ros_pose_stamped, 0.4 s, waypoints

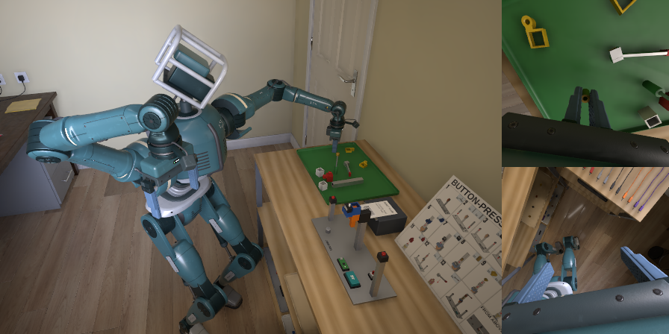R 328 -351 437, 0 0 -100, 0 -100 0, 110. L 334 630 62, 1 0 -100, 26 -96 0, 13. Base. Camera 824 -741 916, -49 67 -56, 82 57 -4
right_pose: {position: {x: 0.3282, y: -0.3509, z: 0.4365}, orientation: {x: 1.000, y: 0.000, z: 0.000, w: 0.000}}
right_gripper: {position: 0.1100}
left_pose: {position: {x: 0.3337, y: 0.6301, z: 0.0618}, orientation: {x: -0.991, y: -0.132, z: -0.004, w: 0.001}}
left_gripper: {position: 0.0126}
base: {forward: 0.0000, left: 0.0000, turn_left: 0.000}

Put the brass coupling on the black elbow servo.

left_pose: {position: {x: 0.3414, y: 0.4908, z: 0.1281}, orientation: {x: -0.999, y: -0.038, z: -0.004, w: 0.000}}
left_gripper: {position: 0.0000}
base: {forward: 0.0001, left: 0.0000, turn_left: 0.000}
